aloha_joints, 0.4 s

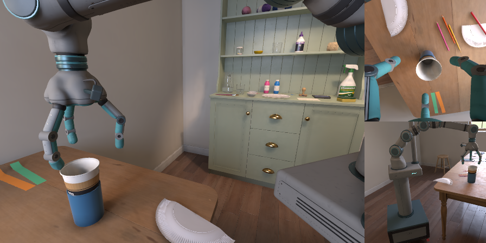R joints -71 43 8 52 0 76 -19, 314 655 213, 1 2 -100, 0 100 2, 138, tips 0 -80 179, 68 39 179, -68 39 179. Camera -158 558 396, 91 -30 -28, -32 -95 -1
[-1.245, 0.750, 0.135, 0.910, -0.002, 1.324, -0.325, 0.75, 0.000, -0.080, 0.179, 0.068, 0.039, 0.179, -0.068, 0.039, 0.179]

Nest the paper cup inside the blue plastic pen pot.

[-1.253, 0.547, 0.174, 1.088, -0.002, 1.316, -0.318, 0.75, 0.000, -0.079, 0.179, 0.069, 0.040, 0.179, -0.069, 0.040, 0.179]
